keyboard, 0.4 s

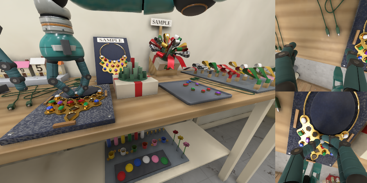R -188 109 271, 0 100 0, 73 0 68, 3, tips 0 -11 146, 12 10 147, -12 9 147. L -363 60 212, -25 97 -7, 92 26 29, 126, tips 0 75 146, 12 -74 147, -12 -74 147. Base. Head -16 23. Camera 1010, 0 38 92, 100 0 0

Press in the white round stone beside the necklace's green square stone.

R> f3 x3
